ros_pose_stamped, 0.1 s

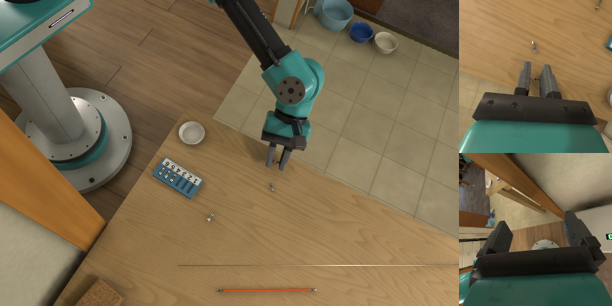R 393 -383 143, 73 40 -56, 18 -90 -41, 94. L 869 125 32, 25 -58 -77, -92 -40 0, 19. Camera 928 -232 767, -19 38 -91, 79 61 9
right_pose: {position: {x: 0.3926, y: -0.3826, z: 0.1429}, orientation: {x: -0.883, y: 0.005, z: -0.410, w: 0.229}}
right_gripper: {position: 0.0940}
left_pose: {position: {x: 0.8688, y: 0.1246, z: 0.0319}, orientation: {x: 0.788, y: -0.515, z: 0.283, w: 0.185}}
left_gripper: {position: 0.0194}

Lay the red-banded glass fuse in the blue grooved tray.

right_pose: {position: {x: 0.3927, y: -0.3825, z: 0.1429}, orientation: {x: -0.883, y: 0.005, z: -0.410, w: 0.228}}
left_pose: {position: {x: 0.8569, y: 0.1104, z: 0.0427}, orientation: {x: 0.805, y: -0.477, z: 0.303, w: 0.181}}
left_gripper: {position: 0.0157}
